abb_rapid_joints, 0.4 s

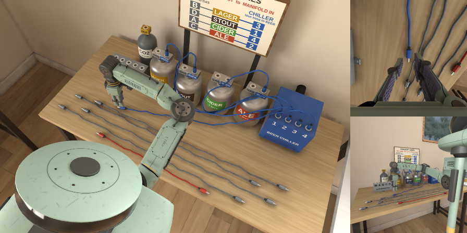R joints 10 100 -83 98 101 -96 -17, 621 332 857, 1 0 -100, -96 -28 -1, 28. Torso joints 573. Base. Camera 65 -249 1950, 47 23 -85, 46 -89 1
MoveAbsJ [9.7,100.1,-82.6,97.7,100.7,-95.9,-17.3], vmax, fine, tool0;
g_MoveTo 27.6;
Set_torso [573.3];
Set_base [0.0,0.0,0.0];

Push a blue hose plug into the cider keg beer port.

MoveAbsJ [13.0,96.8,-86.0,101.3,97.0,-92.2,-15.9], vmax, fine, tool0;
Set_torso [574.5];
